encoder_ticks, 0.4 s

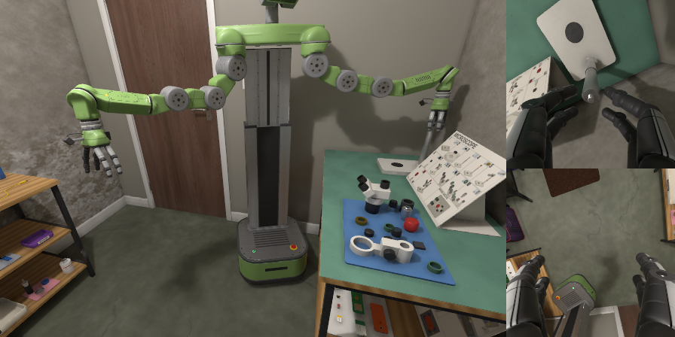R joints 58 44 38 20 145 124 -154, 432 -696 997, 15 2 -99, -58 -81 -10, 126, tips 18 -74 147, 18 74 147, -18 74 147, -18 -74 147. L joints 81 64 4 37 137 128 2, 191 825 1006, 6 4 -100, -61 79 0, 36, tips 18 26 146, 18 -27 147, -18 -26 146, -18 26 146. Torso joints 732. Base. Camera 1266 -223 1348, -90 9 -42, 11 99 -3
2710,2554,2486,2276,3698,3455,298,126,18,-74,147,18,74,147,-18,74,147,-18,-74,147,2973,2772,2096,2471,3612,3503,2067,36,18,26,146,18,-27,147,-18,-26,146,-18,26,146,732,0,0,2048

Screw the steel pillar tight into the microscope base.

2710,2554,2486,2276,3698,3455,298,126,18,-74,147,18,74,147,-18,74,147,-18,-74,147,2972,2782,2055,2514,3570,3502,2669,37,18,26,146,18,-27,146,-18,-25,147,-18,25,146,732,0,0,2048
